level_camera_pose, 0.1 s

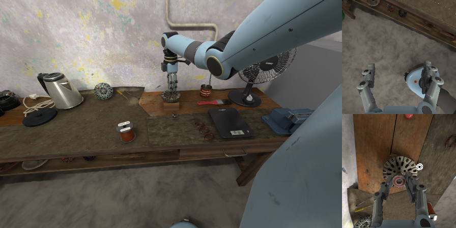R 1 338 621, 1 100 1, 34 0 -94, 33. L -479 311 -5, -15 92 36, 90 -3 44, 104. Camera 472, 0 65 76, 100 0 0
R500584405501600501534500406033 L380578249485592536590497544104

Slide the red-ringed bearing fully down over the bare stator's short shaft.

R500584405501600501534500406024
